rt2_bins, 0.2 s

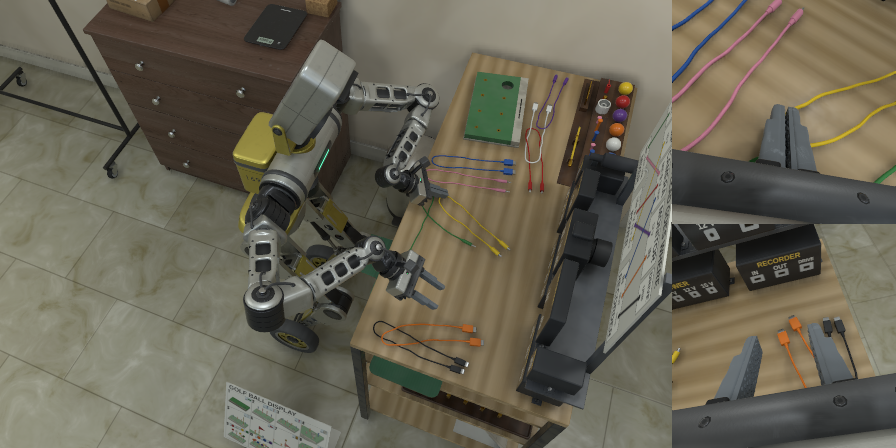R 501 -240 1004, 82 -2 -57, -2 -100 0, 45. L 416 176 843, 74 36 -57, 44 -90 0, 2. Base. Camera 582 -847 2292, -26 47 -84, 93 37 -7

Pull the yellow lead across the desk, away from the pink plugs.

0 128 128 128 128 128 128 150 128 128 125 128 128 128 255 128 128 128
